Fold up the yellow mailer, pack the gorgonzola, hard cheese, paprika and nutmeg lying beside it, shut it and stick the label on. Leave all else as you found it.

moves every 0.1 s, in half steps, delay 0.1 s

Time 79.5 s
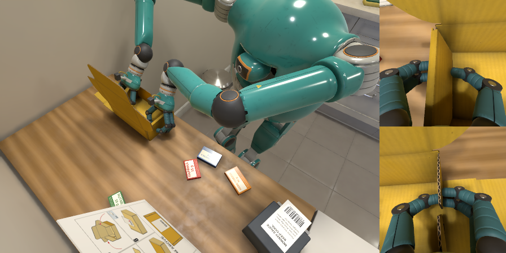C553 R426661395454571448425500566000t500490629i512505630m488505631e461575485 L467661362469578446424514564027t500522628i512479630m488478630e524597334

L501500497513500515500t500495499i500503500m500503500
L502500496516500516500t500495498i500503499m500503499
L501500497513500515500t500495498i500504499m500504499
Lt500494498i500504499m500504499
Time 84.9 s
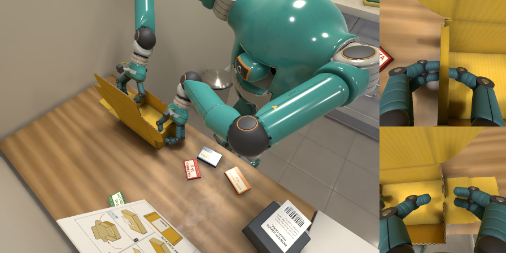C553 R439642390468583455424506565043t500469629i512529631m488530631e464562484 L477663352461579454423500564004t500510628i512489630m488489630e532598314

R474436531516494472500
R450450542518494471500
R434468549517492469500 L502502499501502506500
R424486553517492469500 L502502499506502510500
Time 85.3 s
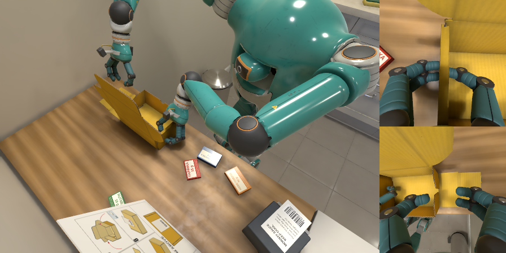C553 R430631400489593464423515562045t500468630i512530631m488531631e466558487 L477663352460579454424498565004t500510628i512489630m488489630e532598314

R422508554517492469500 L503502498510500513500
R429526552517492469500 L502502496510500513500
R454522536511496480500 L502502496509500516500
R482510513505498493500 L502502496509500516500
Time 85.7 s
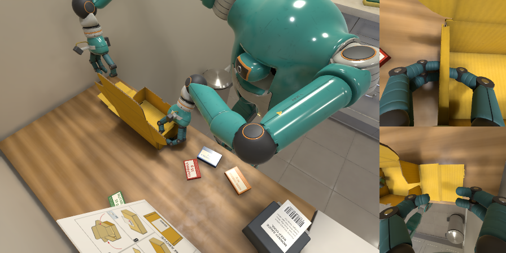C553 R417634410510596474424524560045t500468630i512530631m488531631e462561480 L478663351454579460424488564004t500510628i512489630m488489630e535599310

L502500496508500514500
R500502500 L501502497510500513500
R494520506e498502497 L501502497506500510500
R491544508e496508493
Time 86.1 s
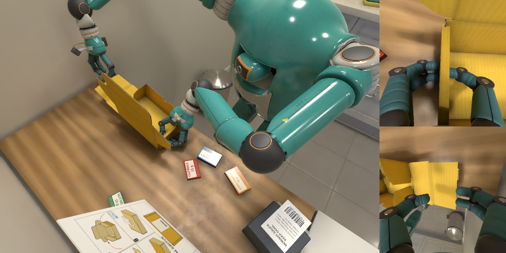C553 R416635411511596475424524560045t500468630i512530631m488531631e461562477 L478663351447577466426477563004t500510628i512489630m488489630e538601306

R492552507
R496548505
R508532493
R521520484
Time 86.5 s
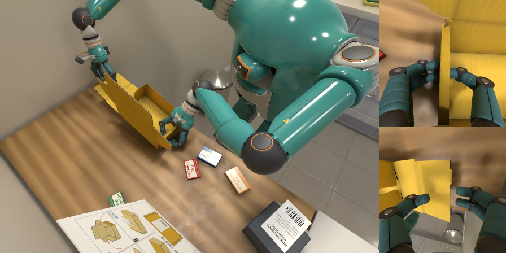C553 R414645412511596475424524560045t500468630i512530631m488531631e459565476 L478663351446577466426476563004t500510628i512489630m488489630e539601305

R528510477
R528506477
R519502485
R508500493
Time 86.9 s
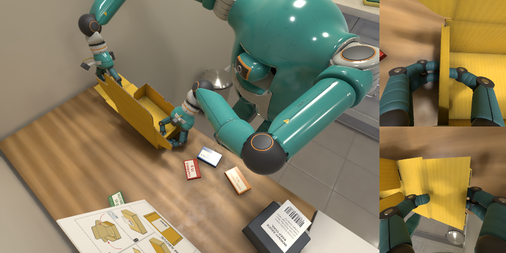C553 R420647407511596475424524560045t500468630i512530631m488531631e459565475 L478663351446577466426476563004t500510628i512489630m488489630e539601305

hold
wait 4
R498502501
hold
hold
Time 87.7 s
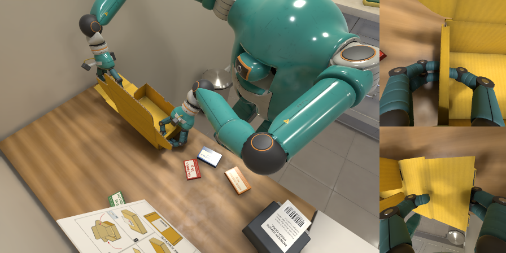C553 R420647407511596475424524560045t500468630i512530631m488531631e459565475 L478663351446577466426476563004t500510628i512489630m488489630e539601305

R502498499 L498500501493500495500
R504496495 L495502503488500486500
R514492488498500501500 L494502506484500484500
R525486479498500504500 L496502505483500482500i500509496m500508496
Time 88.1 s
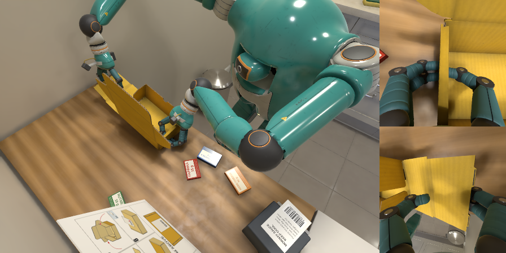C553 R421647406511596475424524560045t500468630i512531631m488531631e459565475 L478663351450578463425482563004t500510628i512489630m488489630e537600307

R532470472495502507500 L498508504482500480500
R539454468493502511500 L497512502483500482500
R545452462493500511500i500498500e515468514 L498514501486500487500
R550458458493500511500 L500516500
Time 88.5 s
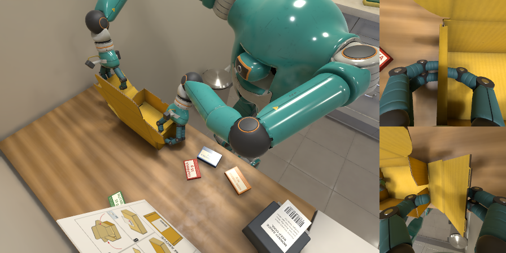C553 R428640400505596471423522560046t500468630i512532631m488531631e461561478 L477663352461580454424500565004t500510628i512489630m488489630e532598314

R554468453492500509500i500498499 L502516499495500499500
R557478451489500509500 Li500510494m500509495
R555490452491500508500
R554502453494500506500
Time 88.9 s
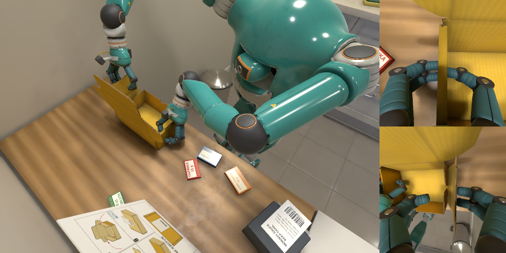C553 R439633390498594465422520559045t500468630i512530631m488531631e463557479 L477663352463580452424504565004t500510628i512489630m488489630e531598316

R551514457497500502500
R547524461e491494464
R540530465i500501501m500498500e490496462
R526524473t500502500i500500501m500498500e492498470
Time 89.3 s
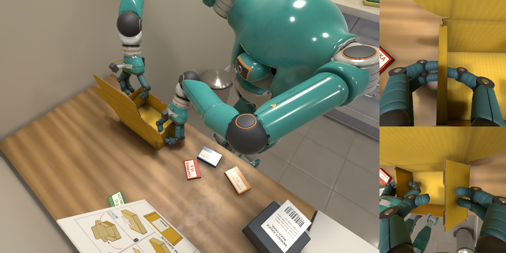C553 R451635381495593462421519558046t500468630i512530630m488533631e461555472 L477663352463580452424504565004t500510628i512489630m488489630e531598315

R486486496t500504499i500498500m500497500
R445448520501502497500t500506498i500496499m500496499
R423442539502504496500t500506499i500496499m500496499
R417460552502504496500t500498501i500500501m500498500
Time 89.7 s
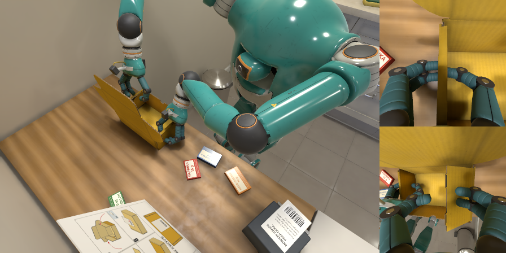C553 R448633380495593463422520559041t500472629i512529630m488531630e461554472 L477663352463580452424503565004t500510628i512489630m488489630e531598316

R414478563502502496500i500501500
R414490568502502496500t500496501
R414500568503504498500i500501500
R415512569503504498500e503508512
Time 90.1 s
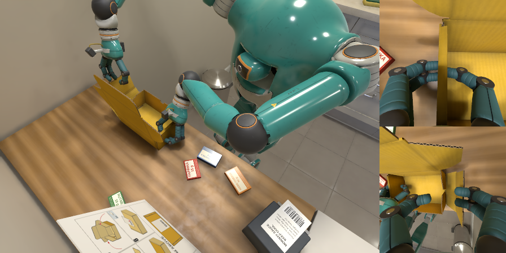C553 R430626393497593464424521561041t500471630i512528630m488529630e463557480 L477663352463580452424503565004t500510628i512489630m488489630e531598316

R417520568503502498500
R423522563503502498500
R451516540
hold
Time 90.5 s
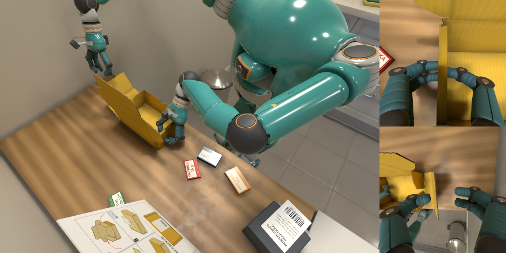C553 R413630408499594467425521563041t500470630i512528631m488529630e463560482 L477663352463580452424503565004t500510628i512489630m488489630e531598316

hold
hold
R497526499498500501500
R496550500495500503500
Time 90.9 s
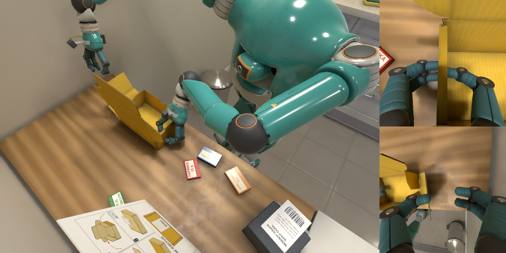C553 R411630410498594467425521563041t500470630i512529631m488529630e463560482 L477663352463580452424503565004t500510628i512489630m488489630e531598316

R495558503496500505500
R497550499494502506500
R516528484487502505500
R538506469480504505500
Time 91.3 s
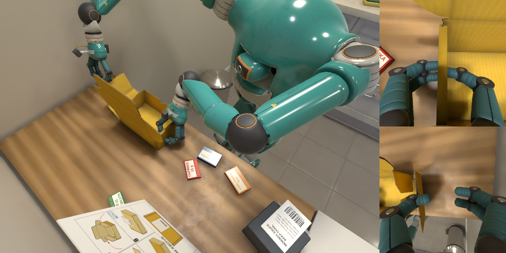C553 R410641410495593464425521563041t500471629i512529631m488529630e462564483 L477663352463580452424504565004t500510628i512489630m488489630e531598316

R547494461475506505500
R548492459473508502500
R551500457470508496500e512500521
R555510455467508494500e506508515
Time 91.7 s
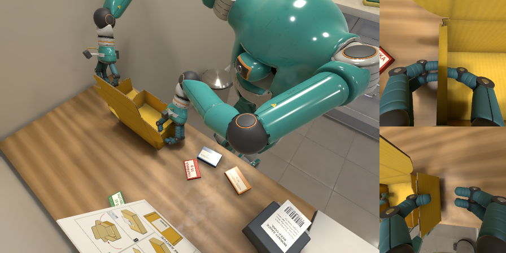C553 R419641402491585448427530562041t500471629i512529631m488529630e465564489 L477663352463580452424503565004t500510628i512489630m488489629e531598316

R551516457465508490500e504516516
R546516460465508488500
R537516465473506485500
R528512468481504483500t500499500i500501500m500501500
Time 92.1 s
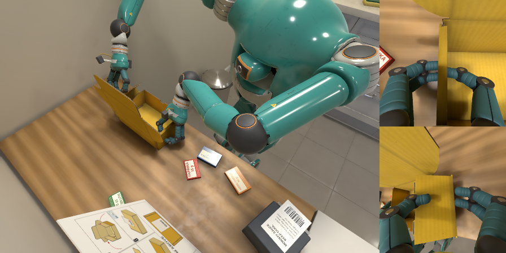C553 R430643392492569429433550556042t500470629i512529631m488529630e466567492 L477663352463580452424504565004t500510628i512489630m488489629e531598316

R523518475487500485500
R520524482492500491500
R518524483504500502500t500499501
R518518483512500514500
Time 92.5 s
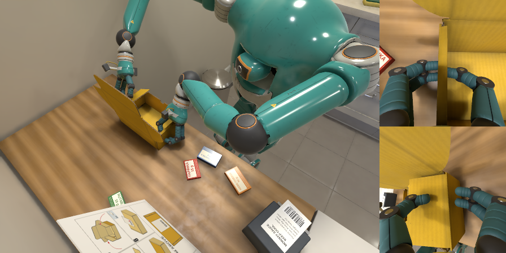C553 R436646386498562422440562551043t500469629i512529631m488529630e465573491 L477663352463580452424504565004t500510628i512489630m488489629e531598316

R512508489509500511500e492474477
R504502495e500504500 Le496512509
Re503518510
Rm500498500e503520510
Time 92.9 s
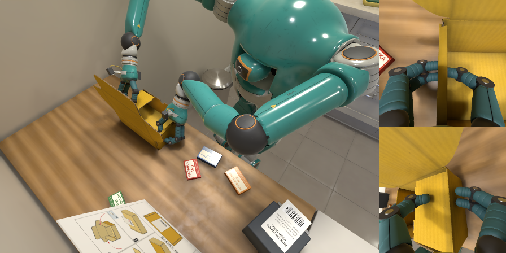C553 R439648384493566425436555554045t500469630i512529631m488531631e463570488 L477663352463580452424504565004t500510628i512489630m488489629e531599315

Rm500497500e503522512
Rt500501500e502522508
Rm500496500e503524514
Re503524510
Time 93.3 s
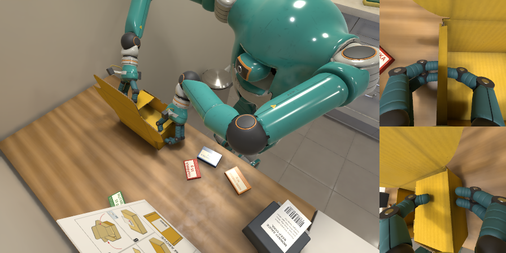C553 R439648384494566425436555554045t500468630i512529631m488532631e464574490 L477663352463580452424504565004t500510628i512489630m488489629e531598315

Rm500495499e502528508
Re504526511
R500504500500500500500e503530510
Rm500495499e505528513
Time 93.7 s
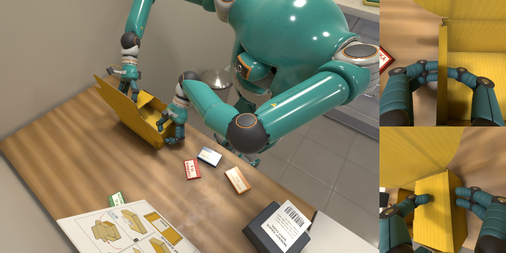C553 R439648384493566425436555554044t500469630i512529631m488531631e465580493 L477663352463580452424504565004t500510628i512489630m488489629e531598316

Rt500501500m500494499e505532509
R501502497m500494498e505534509
R501502497500500500500e506534510
Re507540508
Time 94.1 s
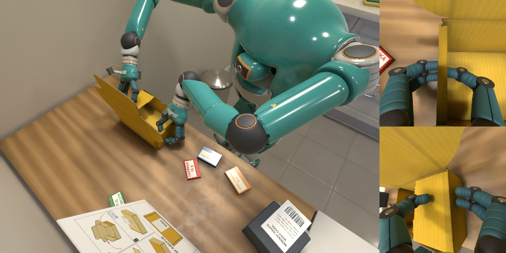C553 R439648384493566425436555554044t500469630i512529631m488531631e466586495 L477663352463580452424504565004t500510628i512489630m488489629e531598316

Rm500493498e508540509
R502506499506500506500t500503500i500499500m500497499e506540503
R505514497519500521500t500506498i500496499m500495498e497526490
R506522494529500534500t500509497i500493498m500493498
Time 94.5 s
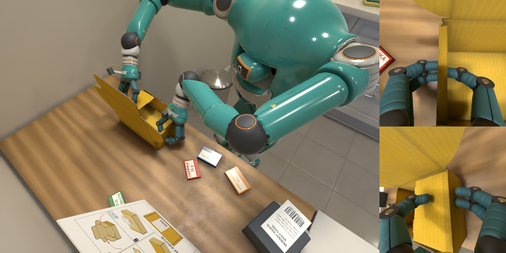C553 R439648384492567426434552554044t500469630i512529631m488530631e467594497 L477663352463580452424504565004t500510628i512489630m488489629e531598315

R502526496531500538500t500513494i500490496m500489496
R500528500530500536500t500508497i500494498m500491498
R498530501529502534500t500507499i500494499m500491498
R498532501532502535500t500505500i500494499m500492499
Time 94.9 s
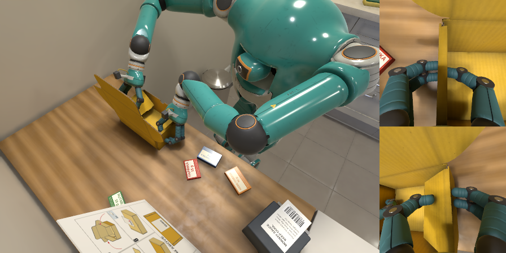C553 R439653384473577442424521562028t500478626i512522628m488525628e465598492 L477663352463580452424504565004t500510628i512489630m488489629e531598316

R497528502528500532500t500505501i500493499m500493499
R497526502522500527500t500506499i500492498m500493499
R498524501515500519500t500506499i500490498m500493499
R498520501511500512500t500507498i500489497m500493499
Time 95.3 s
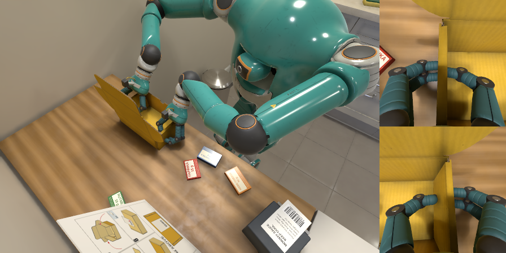C553 R438658385453578458424488563018t500484626i512520628m488519628e462605483 L477663352463580452424504565004t500510628i512489630m488489629e531598316

R498516501505502504500i500488497m500492499
R497516502500502496500t500507499i500487496m500492498
R498516504496500489500t500507498i500486495m500491497
R496518505492500486500t500509498i500486495m500491497
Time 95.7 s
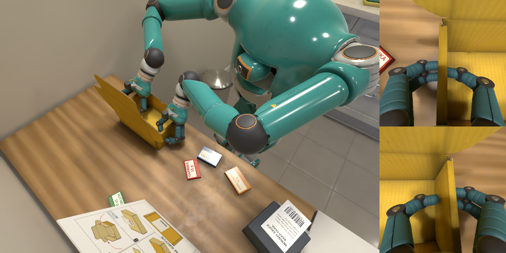C553 R437658385451577459424486564017t500484626i512519628m488518628e462605483 L477663352463580452424504565004t500510628i512489630m488489629e531598316

R495516503489500485500t500510497i500486495m500490497
R497516502488500484500
R498514504487500482500t500510497i500487495m500491497
R499512503486500480500t500508497i500487495m500490497
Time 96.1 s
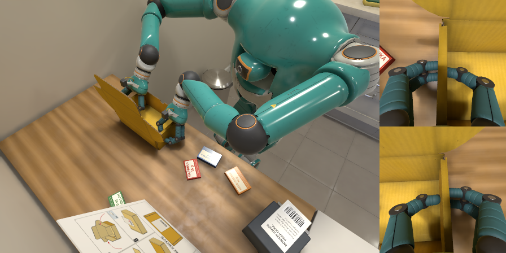C553 R437659386461578452423501564007t500489625i512513627m488514627e464602489 L477663352463580452424504565004t500510628i512489630m488489629e531598315

R500512500487500482500t500509497i500487495m500490497
R500510500488500484500t500510496m500489497
R500510500493500488500m500489496
Rt500510494i500488494
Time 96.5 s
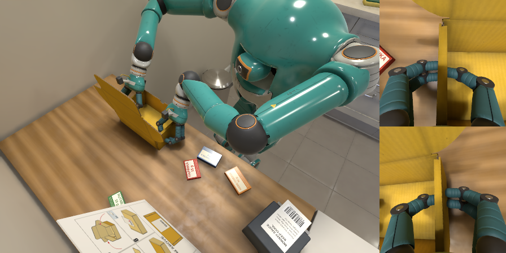C553 R436658386469577445424515563006t500490627i512511628m488513628e465601491 L477663352463580452424504565004t500510628i512489630m488489629e531598315

hold
hold
R500514500507502505500t500509495i500490495m500490496
R498518501513502515500t500507497i500492497m500493498
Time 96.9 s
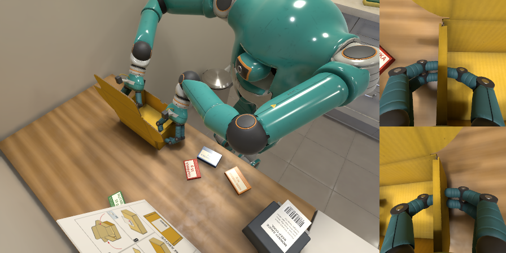C553 R436658386470577444424515563006t500489627i512511628m488513628e465600492 L477663352463580452424504565004t500510628i512489630m488489629e531598316

R498522501517500518500t500505498i500494497m500495499
R498526501516500516500t500503499i500495498m500496500
R498530501513502511500t500502500m500498500
R498528501509502508500m500499500
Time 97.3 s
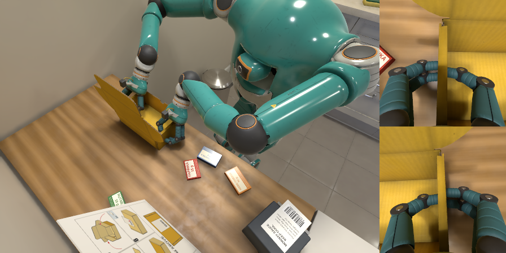C553 R436660386459578453423498564005t500489627i512511628m488511628e464603488 L477663352463580452424504565004t500510628i512489630m488489629e531598316

R498524501t500501500i500496498
R498524501i500496499
R498524501m500500501
Rt500504499i500497501m500498500
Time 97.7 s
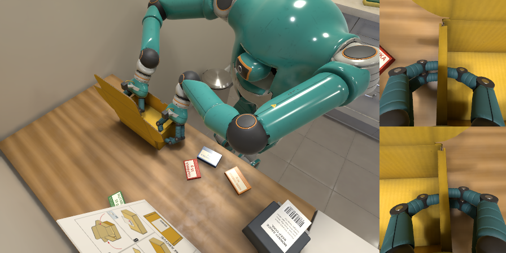C553 R436662386457579456423494564006t500488628i512511627m488511629e464605486 L477663352463580452424504565004t500510628i512489630m488489629e531598316

hold
R498522501499500503500
Rm500497499
Ri500496499
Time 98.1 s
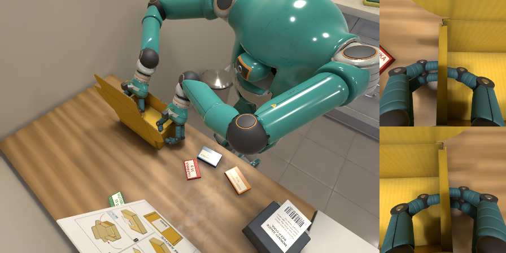C553 R436662386458579456423494564006t500489628i512512629m488512629e463605486 L477663352463580452424504565004t500510628i512489630m488489629e531598316

R497520502498502501500t500503499i500497500m500498500 L500514500t500492495i500508497m500507497
R497510502494502497500t500501500i500499500m500499500e502494508 L500508500500498504500t500497498i500503499m500502499
R498500501492500493500t500499500i500501500m500501500e503486514 L499502503502496508500t500501500i500499500m500499500
R498494501493500495500t500498500i500502500m500502500 L499496503t500502500i500498500m500498500
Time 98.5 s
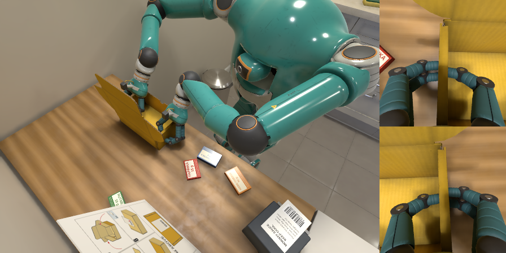C553 R436662386460580455423498564006t500489628i512512630m488512630e463604486 L477663352463580453423502564005t500511628i512489630m488489630e531599315

R498484501t500496500i500503500m500503500 L499486503499500505500t500503500i500497500m500497500
R498450501t500495500i500504499m500504499 L498452501t500504500i500496500m500496500
R499418503501500502500t500489501i500509500m500509500 L503420501500500500500t500512500i500489500m500489500
R506410515507500496500i500507501 L512412509506500494500t500510500i500492500m500491500e496430493
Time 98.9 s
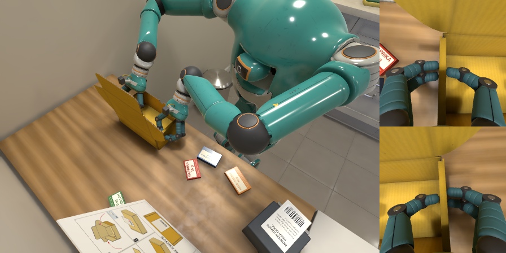C553 R436651387461579453423500564018t500483629i512517629m488517629e463597489 L477652352461579453423500564017t500517629i512483630m488483630e531593314

R515422526514500488500i500505501 L523422519514500488500t500507501e499426491
R521434536527500478500m500502501 L530434529527500478500e506450487
R526450541535500473500 L535450533534500471500
R518472527526500481500 L524472521523500480500m500500501
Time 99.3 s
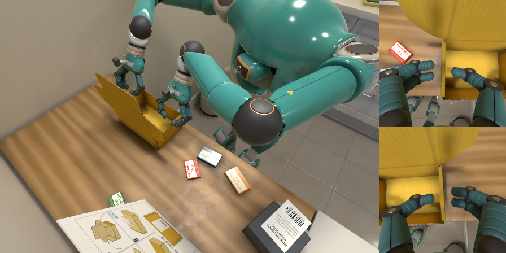C553 R440637393470589464423500564029t500476629i512522630m488523630e462588489 L483639357470589465423499564030t500524630i512478630m488477630e532582312

hold
hold
hold
hold
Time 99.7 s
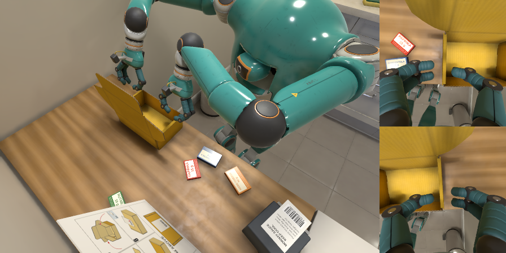C553 R442635396476593471423500564030t500476629i512522630m488523631e461585487 L485636359476593471423500564030t500524630i512478630m488477631e533581310

hold
L500504500
R502502499
hold
hold
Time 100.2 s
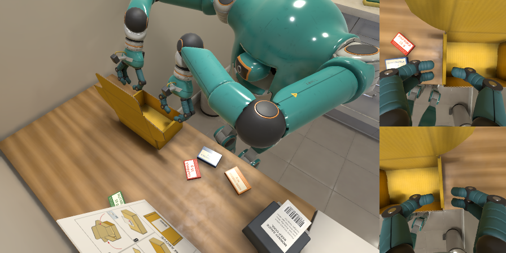C553 R442635395476593471423500564030t500476629i512522630m488523631e461585487 L485637359476593471423500564030t500524630i512478630m488477631e533582310

R500502500
hold
Lt500502502i500497503m500498502
Lt500512510i500487511m500488510
Lt500529517i500469517m500469517
Lt500541514i500461514m500461514
Lt500537506i500466506m500466506
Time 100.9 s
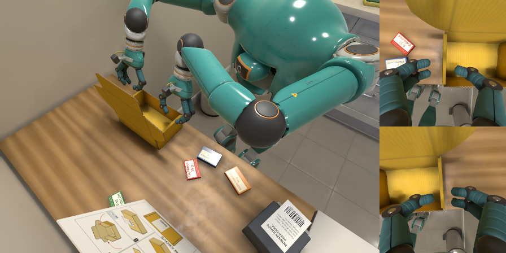C553 R442636395476593471423500564030t500476629i512522630m488523631e461585487 L485637359476593471423500564055t500536640i512464642m488464642e533582310

hold
Lt500511498i500489498m500489498
hold
hold
